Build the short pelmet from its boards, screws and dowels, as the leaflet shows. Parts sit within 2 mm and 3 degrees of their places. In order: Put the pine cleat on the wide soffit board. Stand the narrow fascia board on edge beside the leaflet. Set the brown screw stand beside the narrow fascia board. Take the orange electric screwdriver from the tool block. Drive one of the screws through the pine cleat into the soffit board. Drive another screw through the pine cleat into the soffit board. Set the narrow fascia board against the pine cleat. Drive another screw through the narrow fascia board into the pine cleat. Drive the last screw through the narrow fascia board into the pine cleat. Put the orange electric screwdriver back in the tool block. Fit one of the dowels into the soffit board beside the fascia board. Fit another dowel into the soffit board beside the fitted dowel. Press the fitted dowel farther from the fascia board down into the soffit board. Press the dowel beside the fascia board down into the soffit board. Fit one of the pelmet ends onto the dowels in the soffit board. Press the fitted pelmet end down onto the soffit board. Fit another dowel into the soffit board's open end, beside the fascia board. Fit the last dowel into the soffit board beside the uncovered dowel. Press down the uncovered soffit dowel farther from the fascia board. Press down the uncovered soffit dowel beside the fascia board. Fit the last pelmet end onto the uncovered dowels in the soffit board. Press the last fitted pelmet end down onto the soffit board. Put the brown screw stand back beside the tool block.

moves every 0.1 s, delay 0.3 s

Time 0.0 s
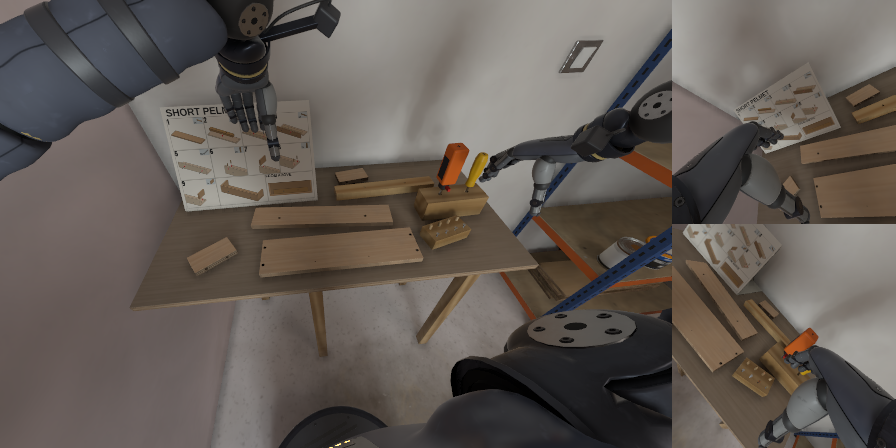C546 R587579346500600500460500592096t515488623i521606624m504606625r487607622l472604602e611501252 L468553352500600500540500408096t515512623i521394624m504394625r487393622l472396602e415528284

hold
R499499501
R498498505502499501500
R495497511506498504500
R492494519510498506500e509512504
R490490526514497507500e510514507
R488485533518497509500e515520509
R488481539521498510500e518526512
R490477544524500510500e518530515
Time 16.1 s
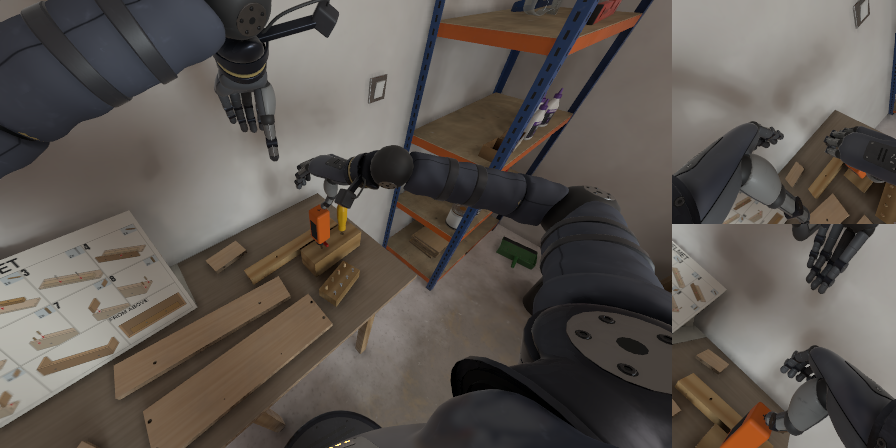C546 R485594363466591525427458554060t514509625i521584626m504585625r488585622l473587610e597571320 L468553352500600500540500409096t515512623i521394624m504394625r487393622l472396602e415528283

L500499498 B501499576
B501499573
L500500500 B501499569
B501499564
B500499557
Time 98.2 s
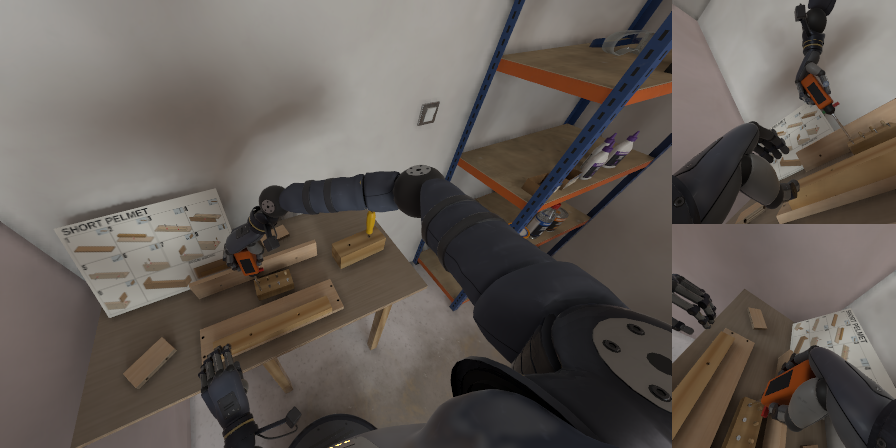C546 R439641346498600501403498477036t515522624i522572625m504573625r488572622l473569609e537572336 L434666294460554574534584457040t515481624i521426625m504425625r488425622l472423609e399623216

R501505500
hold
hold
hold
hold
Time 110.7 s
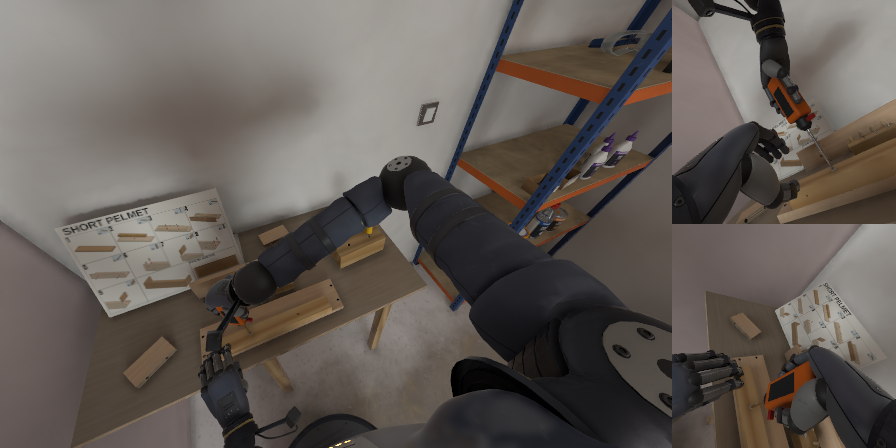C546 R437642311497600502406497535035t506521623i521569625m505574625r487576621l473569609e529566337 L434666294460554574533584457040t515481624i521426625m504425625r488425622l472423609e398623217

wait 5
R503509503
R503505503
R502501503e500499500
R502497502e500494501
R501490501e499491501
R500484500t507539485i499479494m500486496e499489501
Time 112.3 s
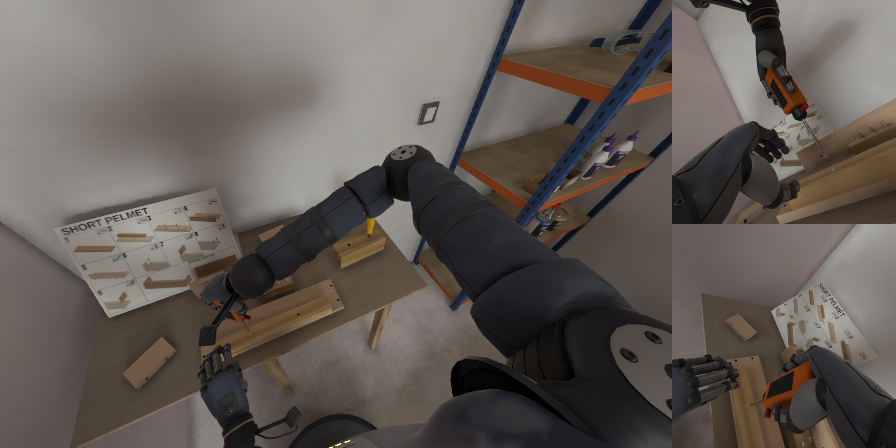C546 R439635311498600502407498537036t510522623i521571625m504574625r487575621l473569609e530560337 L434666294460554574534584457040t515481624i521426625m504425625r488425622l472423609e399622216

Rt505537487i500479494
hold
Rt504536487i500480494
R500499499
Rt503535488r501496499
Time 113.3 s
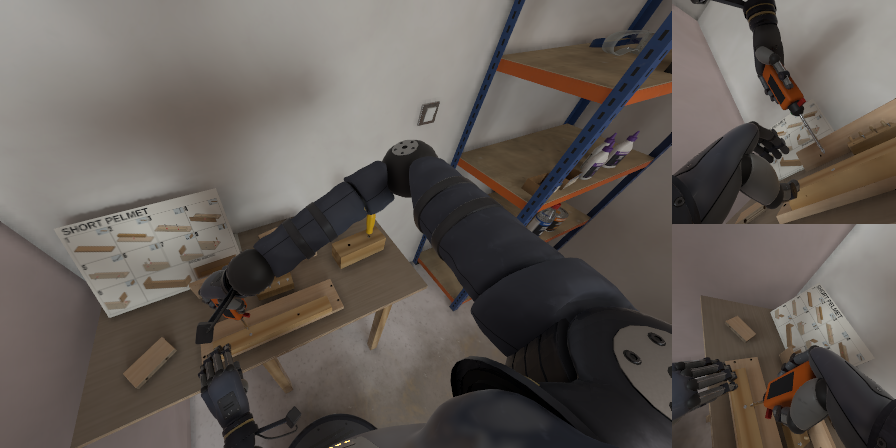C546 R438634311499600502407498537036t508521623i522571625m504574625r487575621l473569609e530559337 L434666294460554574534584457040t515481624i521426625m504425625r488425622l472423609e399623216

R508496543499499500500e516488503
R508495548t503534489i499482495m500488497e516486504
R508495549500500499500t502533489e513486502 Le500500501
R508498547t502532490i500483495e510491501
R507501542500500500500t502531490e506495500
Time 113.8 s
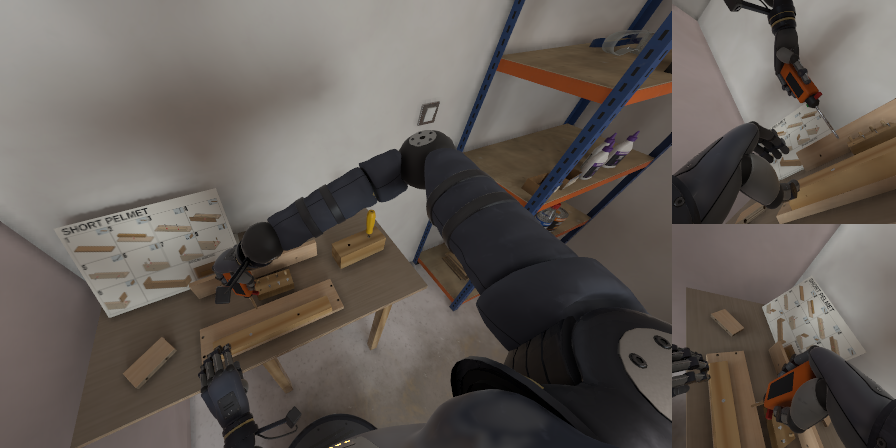C546 R442633330499600501407499536036t507521623i521571625m504574625r487575621l473569609e538555338 L434666294460554574534584457040t515481624i521426625m504425625r488425622l472423609e399622216

R504510525e500502500 Le500502499
R501515509
R500510500
hold
hold
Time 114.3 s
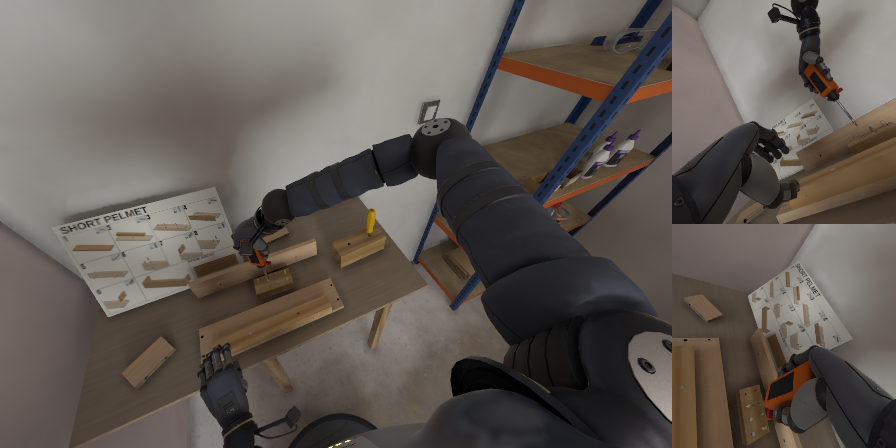C546 R444636348499600500407499536036t507521623i522570625m504574626r487576621l473569609e540553338 L434665294460554574534584457040t515481624i521426625m504425625r488425622l472423609e398622216

R500499499
R500500500
R500503500
R499506500500500501500
R499506499
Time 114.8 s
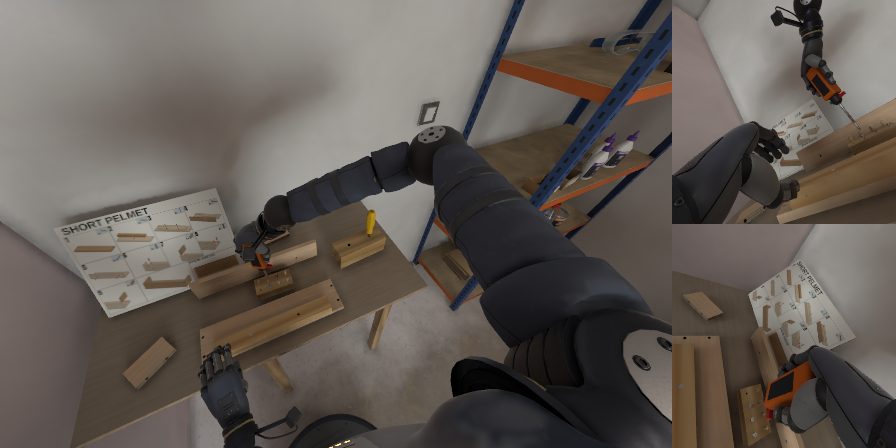C546 R445637348499600500407499536036t507521623i522570625m504574626r487576621l473569609e540555339 L434666294460554574534584457040t515481624i521426625m504425625r488425622l472423609e399622216

R500505499
R500504500
R500503500
R501504500
R501505500
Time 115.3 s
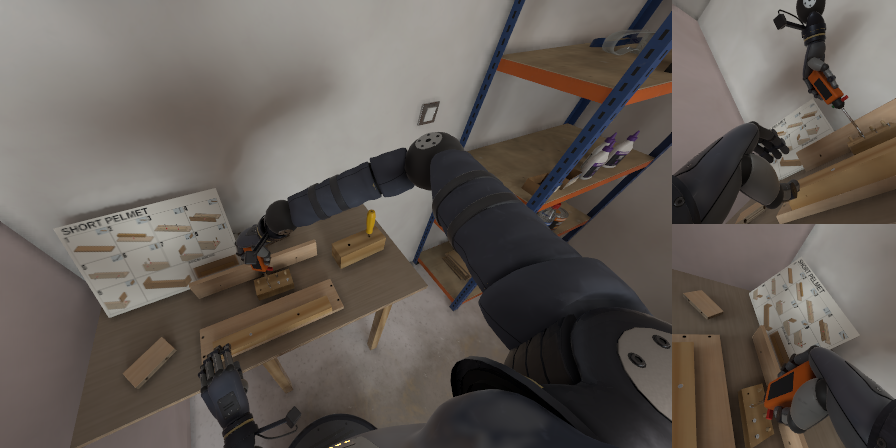C546 R444641348498600500407498536036t507521623i522570625m504574626r487576621l473569609e540557339 L434666294460554574534584457040t515481624i521426625m504425625r488425622l472423609e398622216

Rt502532490r501496500
hold
hold
hold
R501505500
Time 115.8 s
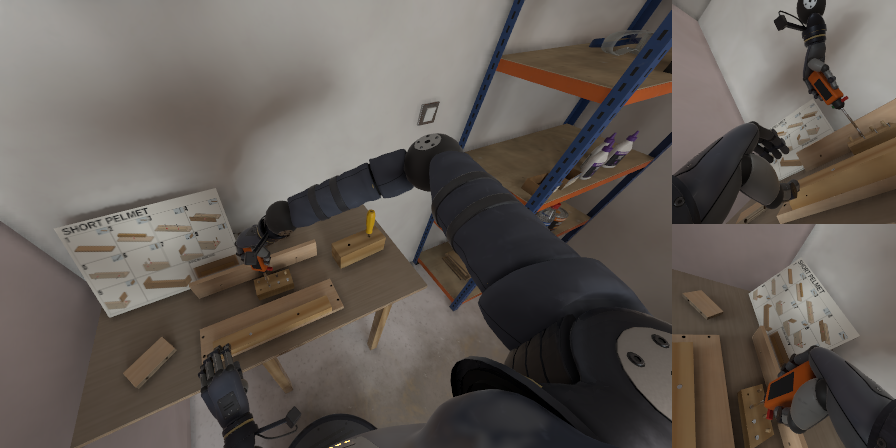C546 R444641348498600501407498536036t506521623i522570625m504574626r487576622l473569609e540558339 L434666294460554574534584457040t515481624i521426625m504425625r488425622l472423609e398623217

R500503500499504500500
R500503500499512500500
R500503500500518500500
R500503500500519500500
R499503500500519500500
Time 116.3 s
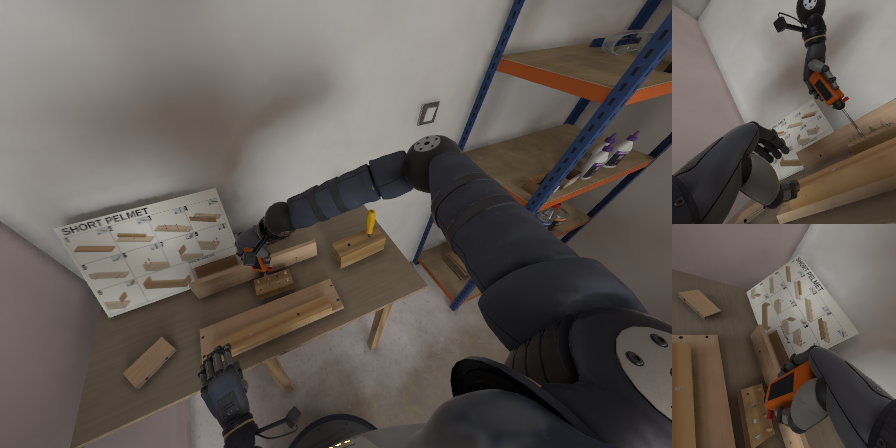C546 R444641348498600500410498544036t506521623i522570625m504574626r487576622l473569609e540560339 L434666294460554574534584457040t515481624i521426625m504425625r488425622l472423609e398622216

R499503501500520500500e492508498
R499503501500520500500
R499503501500520500500
R500503500499516500500
R501503500
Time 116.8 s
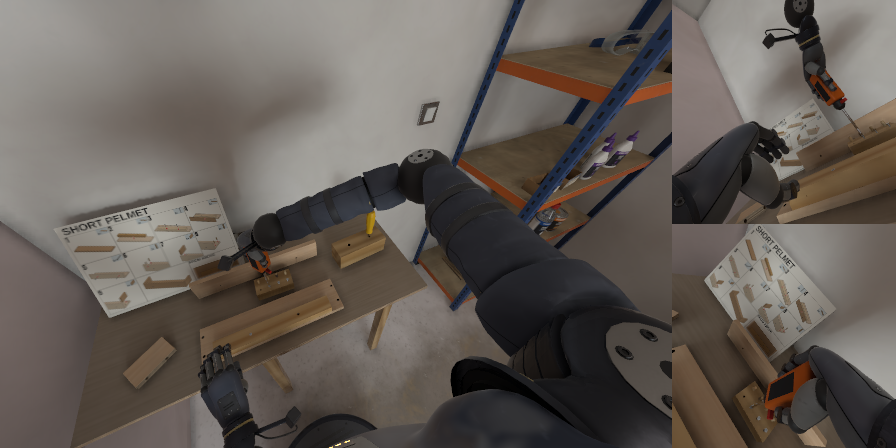C546 R443641349498600502432497573036t506521623i522570625m504574626r487576622l473569609e537565338 L434666294460554574534584457040t515481624i521426625m504425625r488425622l472423609e399623216

hold
hold
hold
hold
hold
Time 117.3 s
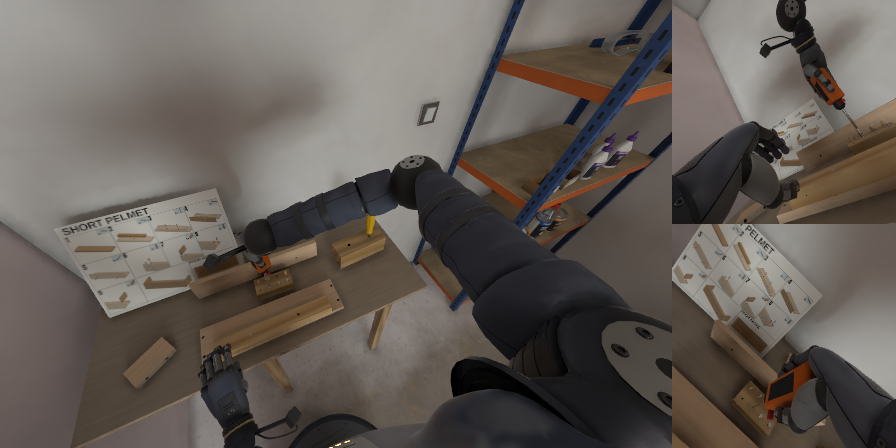C546 R443641349498600501442498582036t506521623i522570625m504574626r487576622l473569609e534567337 L434666294460554574534584457040t515481624i521426625m504425625r488425622l472423609e398623216

hold
hold
hold
R501502500
R501498500
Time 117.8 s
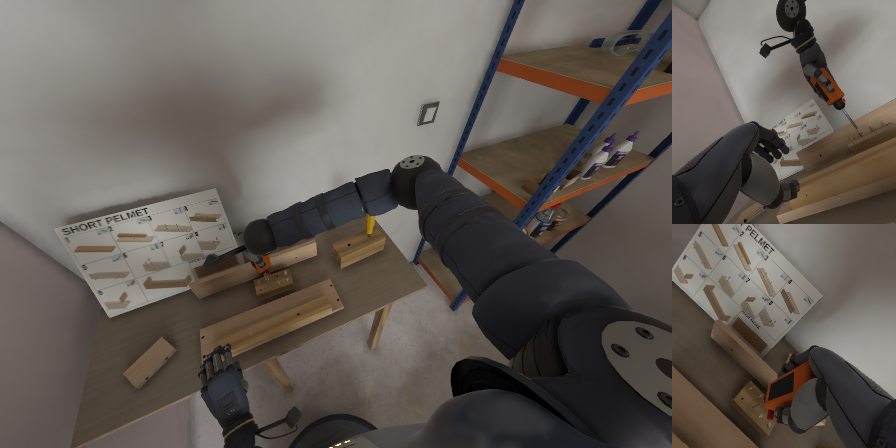C546 R443641349498600501442498582036t506521623i522570625m504574626r487576622l473569609e534567337 L434666294460554574534584457040t515481624i521426625m504425625r488425622l472423609e399623216

R501492500
R500484500e502487502
R500477499
R501472498
R502467498500498500500
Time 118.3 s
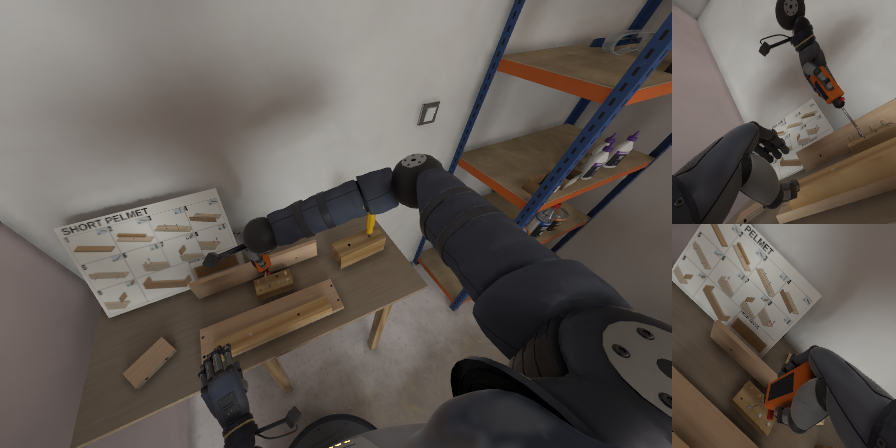C546 R443638348498600501442498582036t506521623i522570625m504574626r487576622l473569609e535564337 L435666293460554574534584457040t515481624i521426625m504425625r488425622l472423609e399622216

R505460496500492500500
R510457491500487500500e520472503 Le500500499
R519463483500485500500e529474502
R527473475500484499500e534481500 Le500500501
R533485470500484500500t504532490m501488496r501495499e536489498
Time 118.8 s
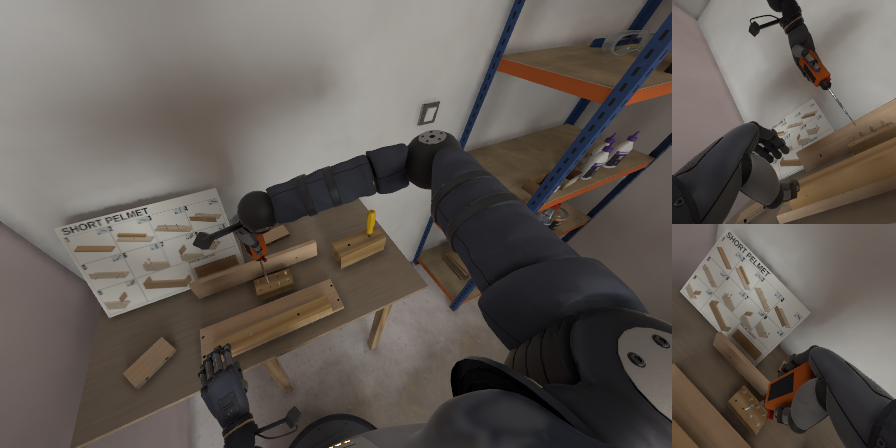C546 R446619346498600501434498575036t506521623i522570625m504574626r487576622l473569609e542553339 L435666294460554574534584457040t515481624i521426625m504425625r488425622l472423609e399622216

R536497468500485500500e539496497
R534505469500485500500e536501496
R532515471499485499500e530506495
R524527478499486499500e522515496
R514535486499488500500t505533490i498483495e513520498
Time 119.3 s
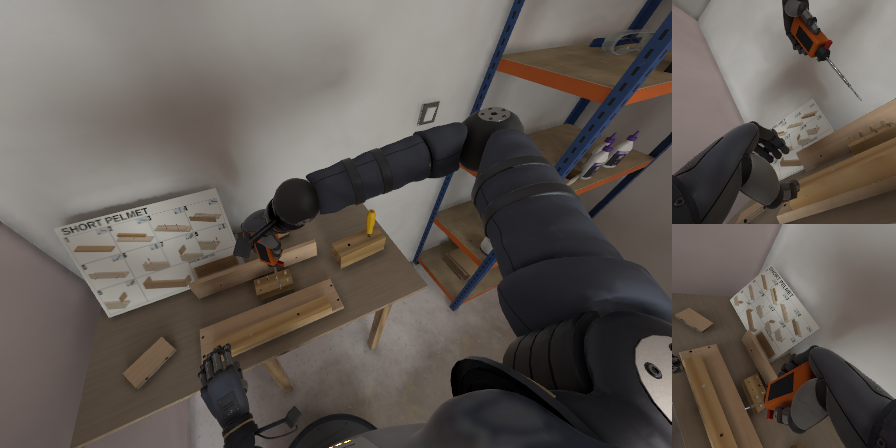C546 R464614329497600501413497550036t506521623i522570625m505574626r487576622l473569609e562548338 L434666294460554574534584457040t515481624i521426625m504425625r488425622l472423609e398622216

R506532494500492500500e505517499
R502524499e500512500
R500512499e499508500
Re500503500
hold
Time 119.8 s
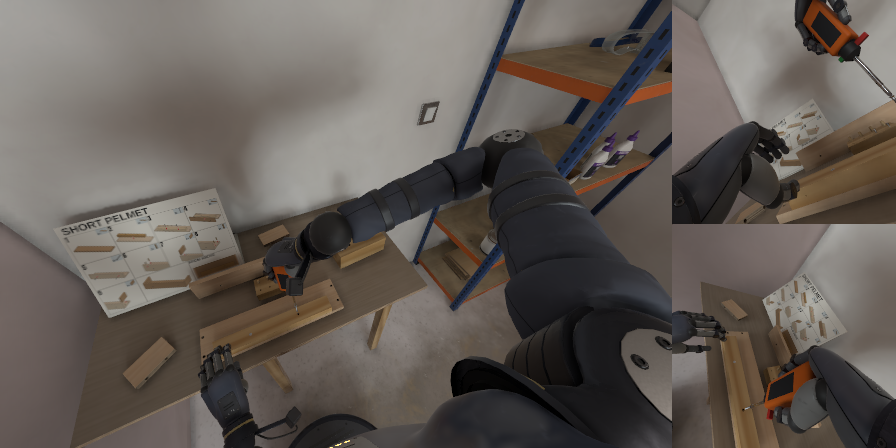C546 R470629324498600500407498536036t506521623i521570625m505574626r487576622l473569609e568556336 L434665294460554574534584457040t515481624i521426625m504425625r488425622l472423609e398622216

hold
R501502500
R501506500501500500500
R500506500
R500505500
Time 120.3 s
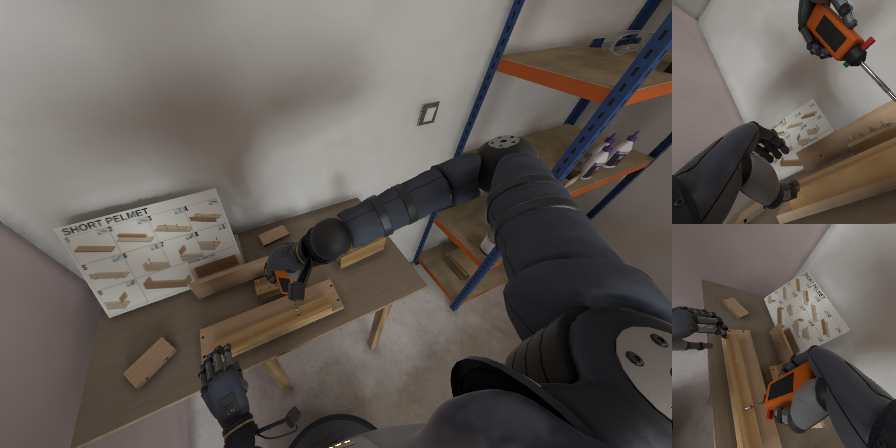C546 R470630324498600500407498536036t506521623i521570625m505574626r487576622l473569609e568558336 L434666294460554574534584457040t515481624i521426625m504425625r488425622l472423609e399623216

R500507499
R500510499
R500511500
R500510500
R500508499
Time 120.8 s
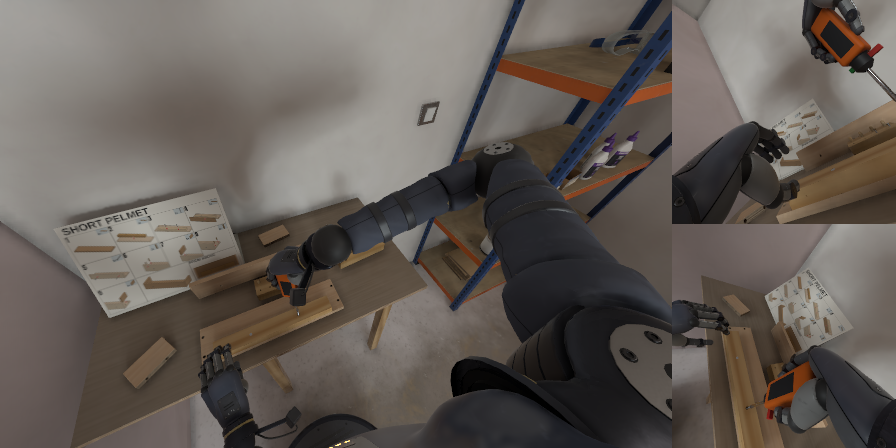C546 R470636324498600501407498536036t506521623i521570625m505574626r487576622l473569609e568562336 L434666294460554574534584457040t515481624i521426625m504425625r488425622l472423609e399623216

R501505499
R501504499
R500503500
R500503500
R501505500
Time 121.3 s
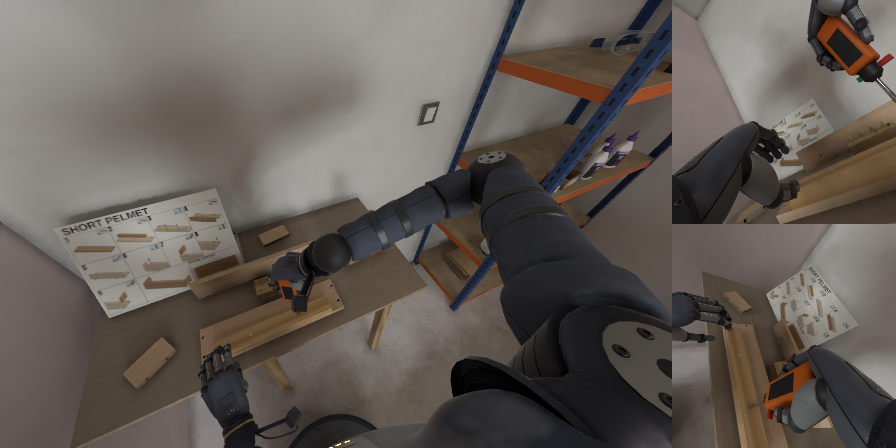C546 R470640324497600501407497536036t506521623i521570625m505574625r487576622l473569609e568565336 L434666294460554574534584457040t515481624i521426625m504425625r488425622l472423609e399623216

R501506500t505534489
R501507500
R501509500
R502510501
hold
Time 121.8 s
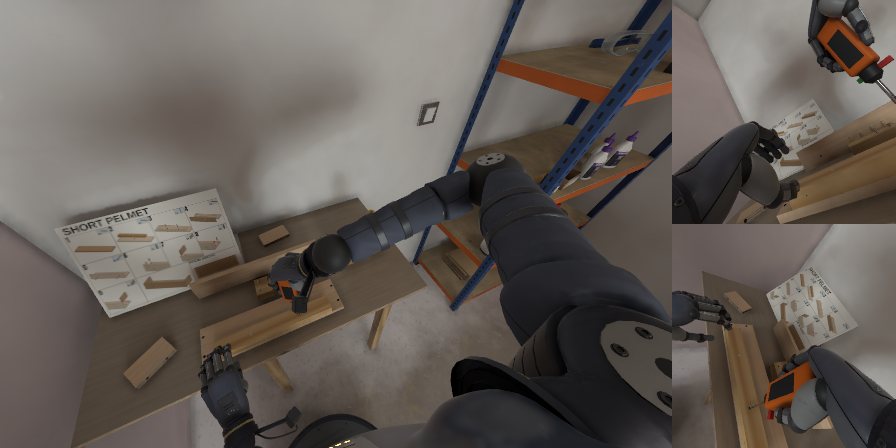C546 R470640324497600502407497536036t505521623i521570625m505574625r487576622l473569609e567565336 L434666294460554574533584457040t515481624i521426625m504425625r488425622l472423609e398623217

hold
hold
hold
R501509501
hold
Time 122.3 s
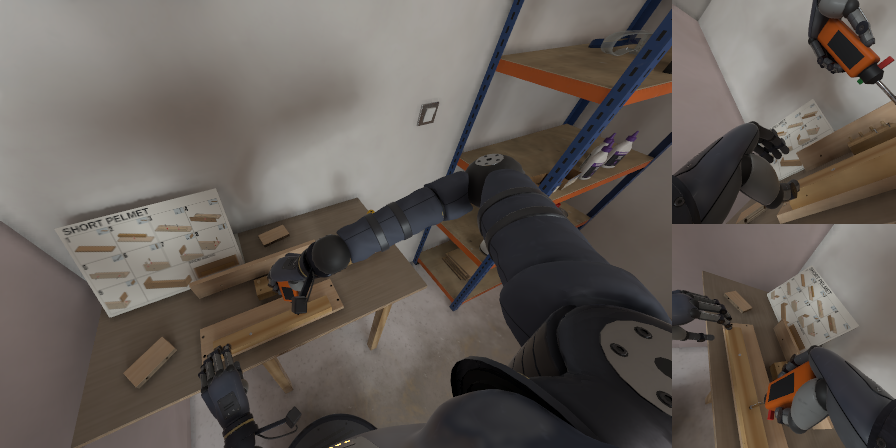C546 R470640324497600502407497535035t505521623i521570625m505574625r487576622l473569609e567566337 L434666294460554574534584457040t515481624i521426625m504425625r488425622l472423609e398623217

hold
R502508501t508535489i500483495
R502508501
hold
hold
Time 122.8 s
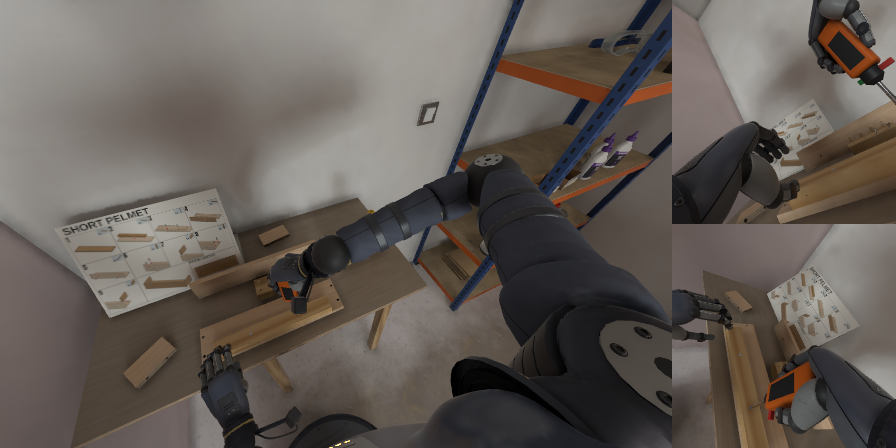C546 R470641324497600502407497535035t505521623i521569625m505574625r487576622l473569609e567566337 L434666294460554574533584457040t515481624i521426625m504425625r488425622l472423609e398623217

hold
R501508501
hold
hold
hold
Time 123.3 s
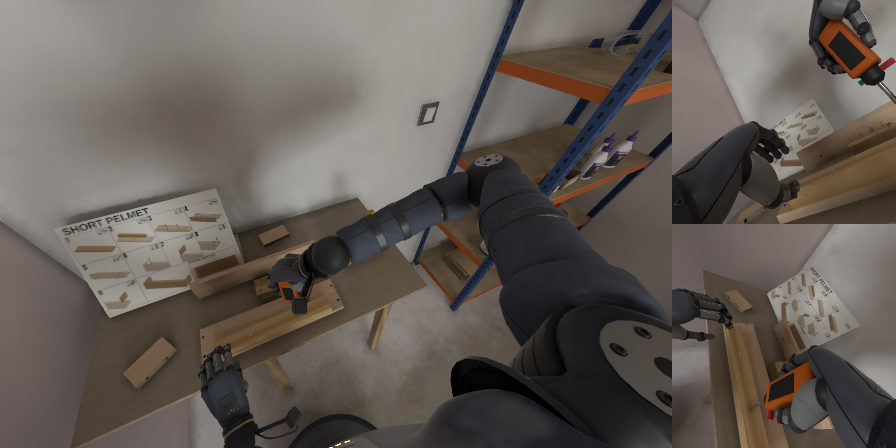C546 R470641324498600502407497535035t505521623i522569625m506574625r488576622l473569609e567566336 L434666294460554574533584457040t515481624i521426625m504425625r488425622l472423609e398623217

R502508500
Rt509534489i499484495
hold
hold
hold
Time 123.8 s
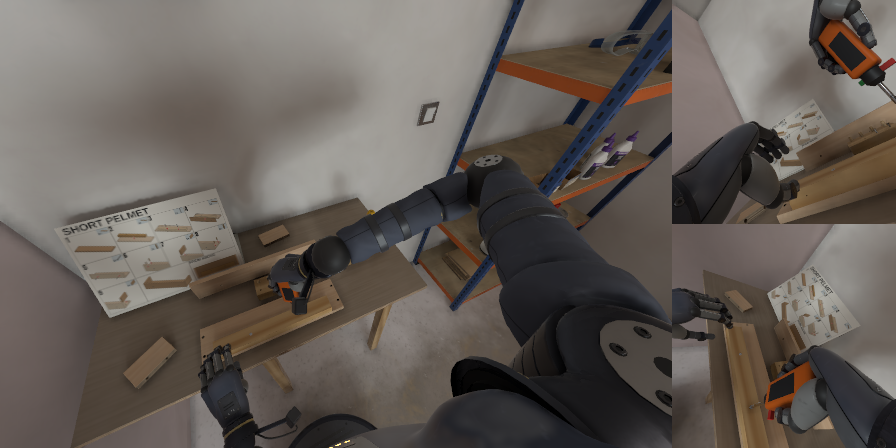C546 R470641324498600502406497535035t505521623i522569625m506574625r488576622l473569609e567566336 L434666294460554574533584457040t515481624i521426625m504425625r488425622l472423609e398623217

hold
R501508501t509535489m499488497
hold
R502509500
hold
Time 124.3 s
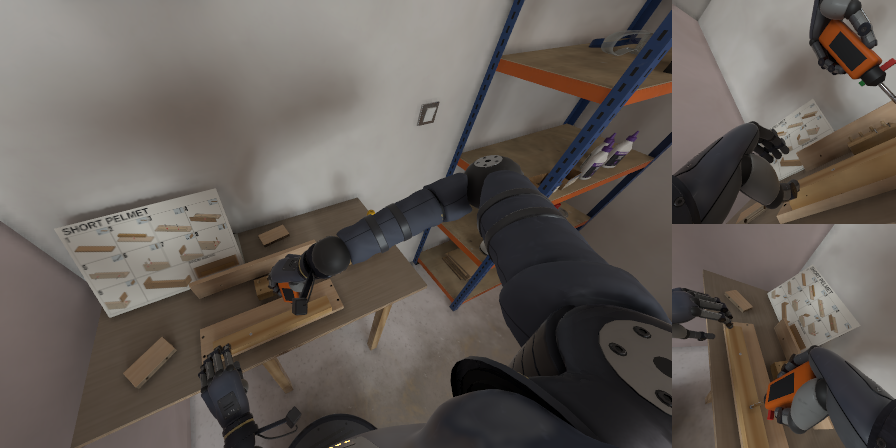C546 R470641324497600502406497535035t505521623i522569625m505574625r488576622l473569609e567566336 L434666294460554574533584457040t515481624i521426625m504425625r488425622l472423609e398623217

R502510501e499502500
hold
R502511501
hold
R502511501t512535489
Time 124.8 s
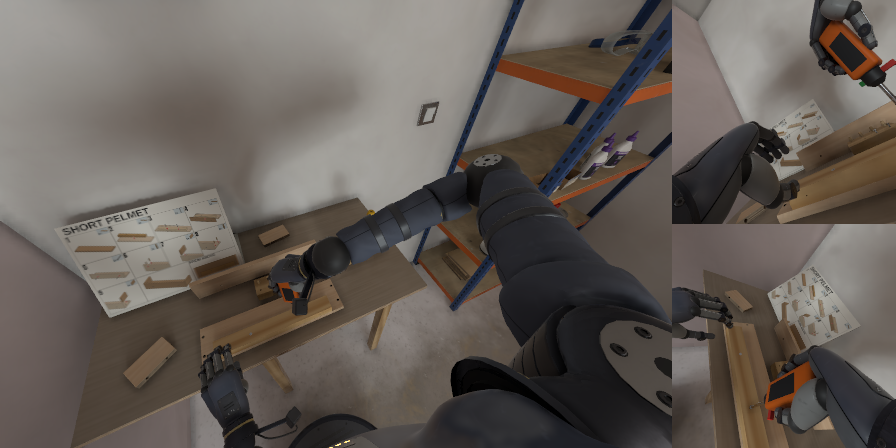C546 R470642324497600502406497535035t505521623i522569625m505574625r488576622l473569609e566565337 L434666294460554574533584457040t515481624i521426625m504425625r488425622l472423609e398623217

hold
hold
hold
hold
hold
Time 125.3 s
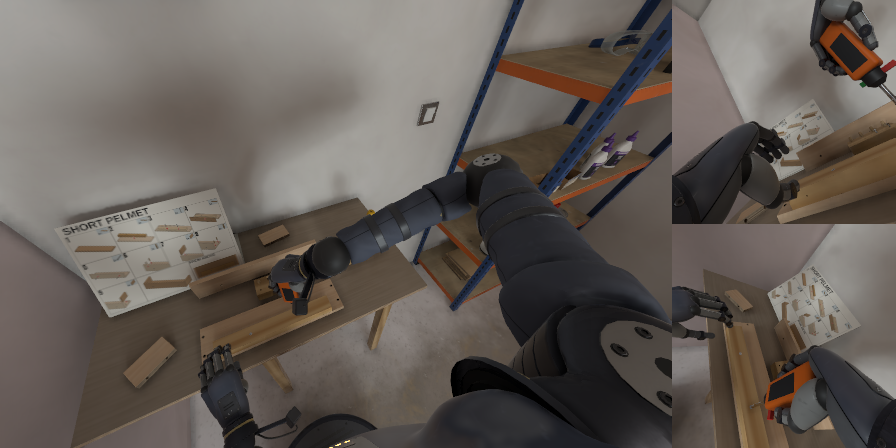C546 R470642324497600502406497535036t506521623i522569625m505574625r488576622l473569609e566566337 L434666294460554574533584457040t515481624i521426625m504425625r488425622l472423609e398623217

R501510500
hold
R502510501
hold
R502511501
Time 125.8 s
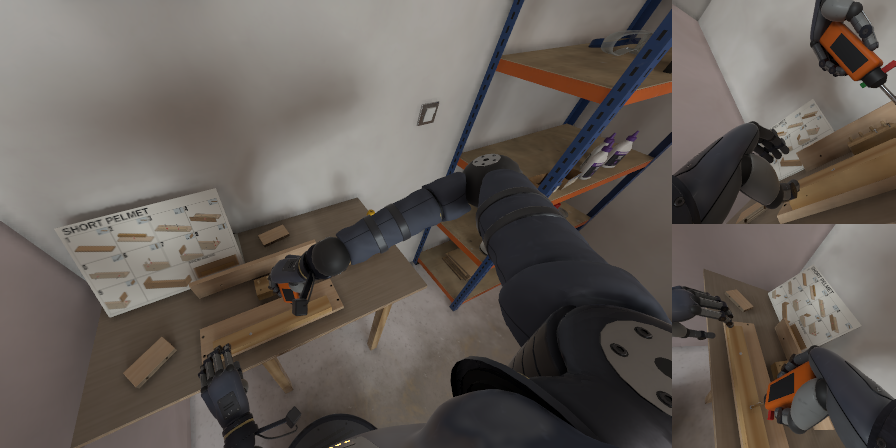C546 R469642324497600502406497535035t505521623i522569625m505574625r488576622l473569609e566566337 L434666294460554574533584457040t515481624i521426625m504425625r488425622l472423609e398623217

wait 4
Rt513536488
hold
hold
R502512501
hold
hold
Rt513538487i498484495
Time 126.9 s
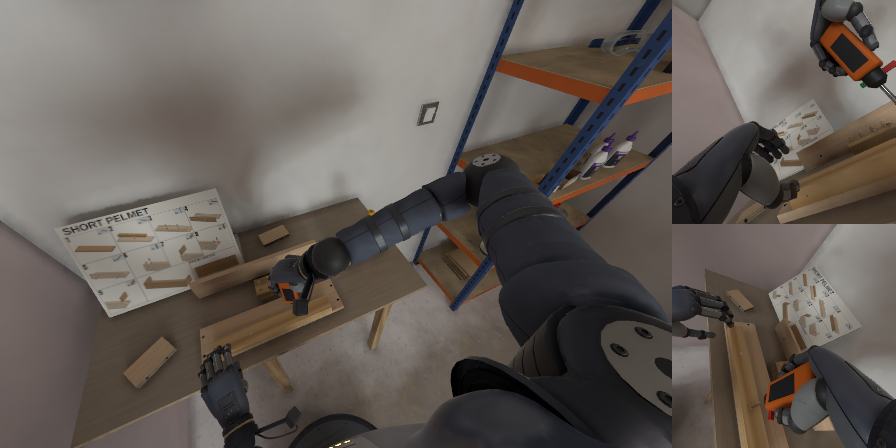C546 R469642324497600502406497534035t505521623i522569625m505574625r488576622l473569609e566566337 L434666294460554574533584457040t515481624i521426625m504425625r488425622l472423609e398623217

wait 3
R502513501
hold
Rt513537488
hold
hold
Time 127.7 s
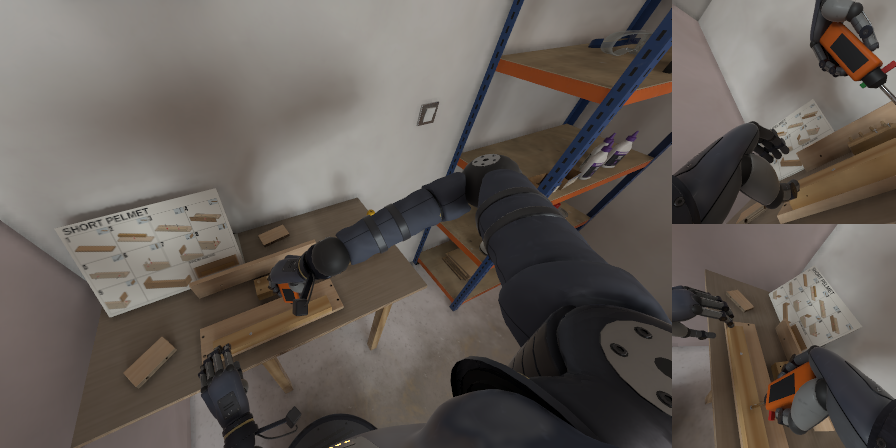C546 R469642324497600502406497534035t504521623i521568625m505573625r488576622l473569609e566566337 L434666294460554574533584457040t515481624i521426625m504425625r488425622l472423609e398623217

hold
Rt514536489i499485496
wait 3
Rt513535490i499486496m499489497
hold
Rt513534490
hold
hold
R503509502
R503505502
R502501502
R502496501
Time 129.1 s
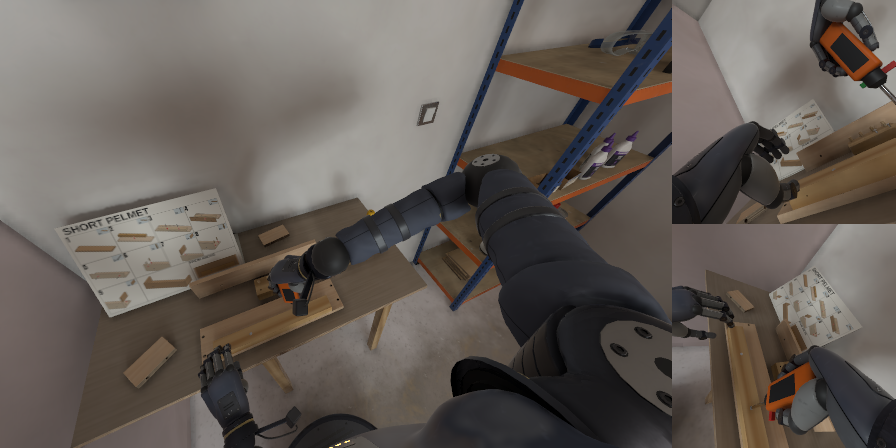C546 R469642324497600502406497534036t504520623i521568625m505573625r488576622l473569609e566566337 L434666294460554574533584457040t515481624i521426625m504425625r488425622l472423609e398623217

R501490500
R500484499
R500481499t507533490
R500482499
R500488500t505532490
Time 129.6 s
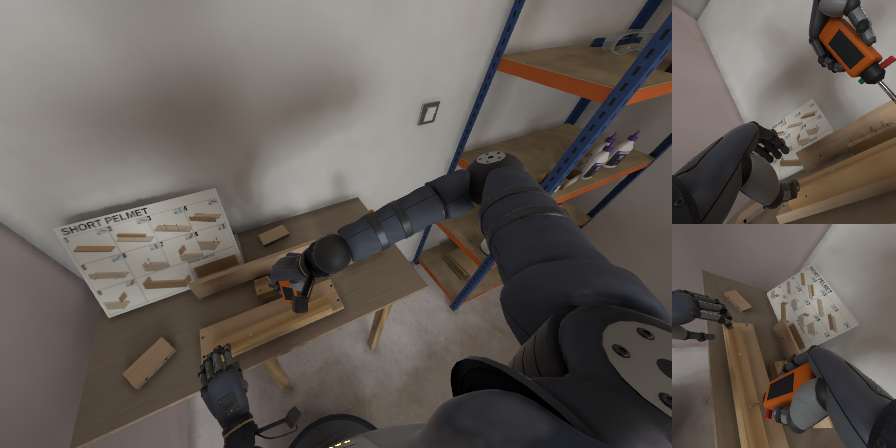C546 R470638324498600501407497536036t509521624i521570625m504574626r487575622l473569609e568563336 L434666294460554574534584457040t515481624i521426625m504425625r488425622l472423609e398622216

hold
hold
Rt505532490i500484495
R501499500 L500500501r500502500l500502500
R509498502500502500500t504532490 L500499509497501499500t500494500i500503500m500502500
R519498505500505500500e517496495 L499497520493501497500t500498500i500502500
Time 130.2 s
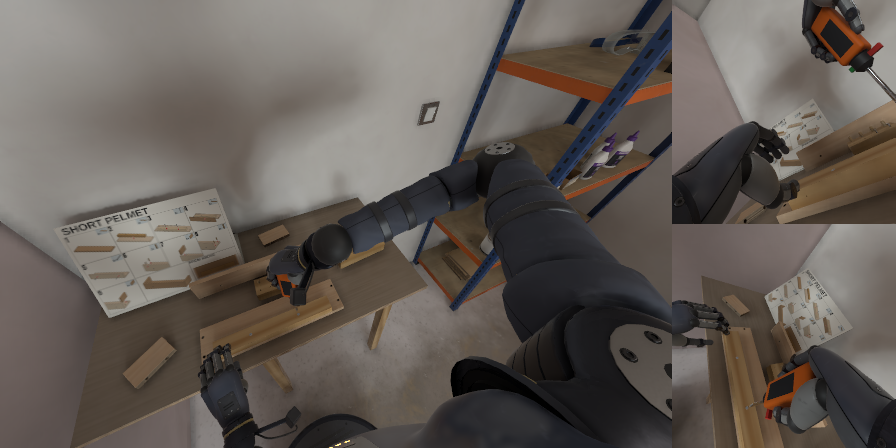C546 R470634324498600501407498536036t508521623i521570625m504574626r487575622l473569609e568561336 L434666294460554574534584457040t515481624i521426625m504425625r488425622l472423609e399622216

R530497510501508500500 L499495531489501495500t500491499i500505499m500503499
R539496512501510500500 L499494540486502494500t500501500i501500500m500501500
R544496513500511500500t503532490 L500493545485503493500i500499500e493490525
R545496513500512499500 L499492546484503493500t500504501e494489529
R544495514501512499500 L498492546484502493500e497489530
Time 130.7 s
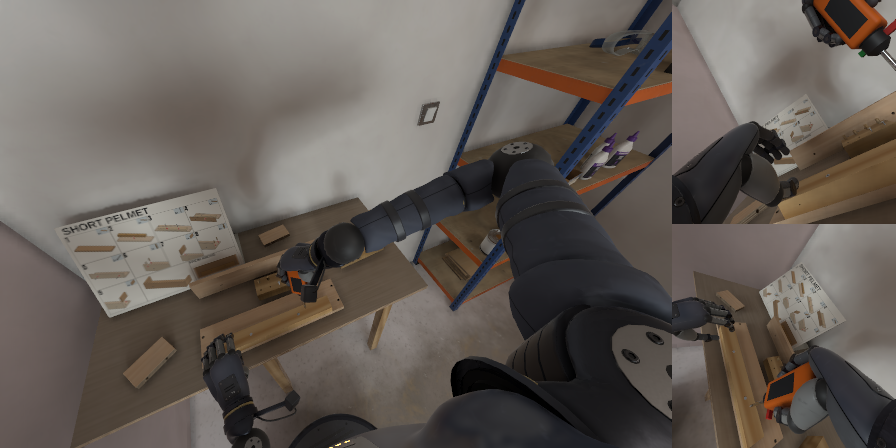C546 R480633327498600502410497544036t507521623i522570625m504574626r487575622l473569609e581560332 L434665304464565567537576446032t515475624i521429625m504428625r488427622l472425609e396620222

R544495514501512499500 L498493546484502492500e499488532
R542495513501512499500 L498493546484503492500e501487534
R539496512501511499500 L498493546484503493500e503485536
R531497509500508500500 L498494546484502493500e507483538
R521497506500505500500t502532490 L498494547484502492500e510482540
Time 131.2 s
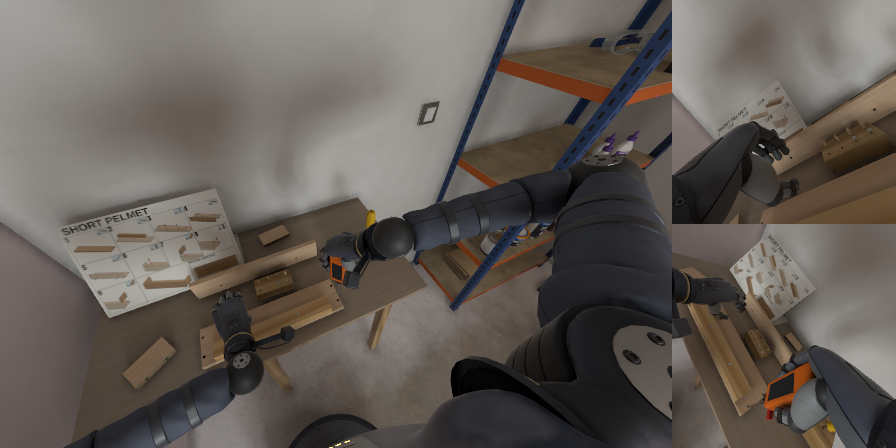C546 R505630335499600503423497564036t506521623i522570625m504574626r487576622l473569609e604557317 L434662329478586545543550425036t515479625i521428625m504428625r488427622l472425609e395614239

R511498503 L498494547484502492500e514480541
R503499501500501499500 L498495547484503492500
L498497545484503493500
L498501539486502494500
L500509523492501496500
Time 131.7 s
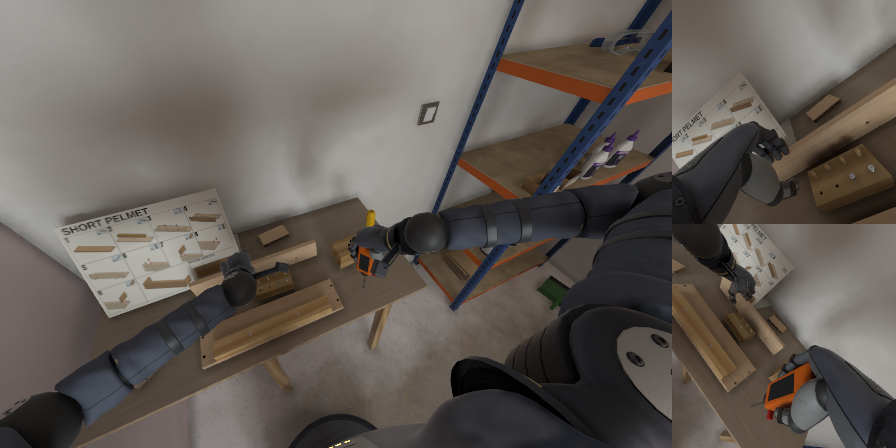C546 R518630338500600504431497572036t505521623i521569625m504574626r487576622l473569609e611557309 L434659357494599514543515411036t515479625i521428625m504428625r488427622l472425609e402603262

L500516507
L499513499
hold
hold
Rt502531491m501489497
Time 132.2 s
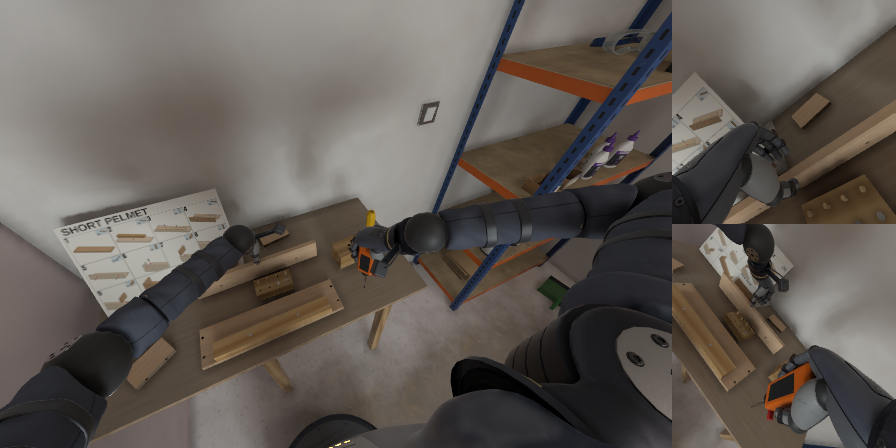C546 R517630338500600503431497572036t505521623i521569625m504574626r487576622l473569609e611557309 L433663368500600500542500409036t515478625i521428625m504428625r488427622l472425609e412599272

hold
hold
L500508499
Rt502532490r502495499 L500515499
L500517499
